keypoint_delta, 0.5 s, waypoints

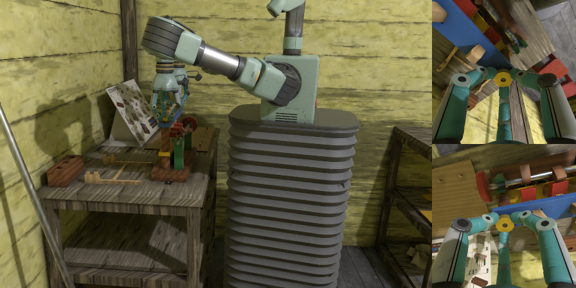R -150 263 1437, 0 100 0, -72 0 -70, 23, tips 0 -18 146, 17 10 146, -18 11 145. L -169 263 1199, -1 100 0, 96 1 -27, 23, tips 0 19 146, 18 -11 146, -17 -9 146. Base. Camera 1253, 1 29 96, 100 -3 0

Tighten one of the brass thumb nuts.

R500500500510500501489501498t500495500i504502500m496502500 L500498501505501491495501507t500504500i504498499m496498500 B500500500
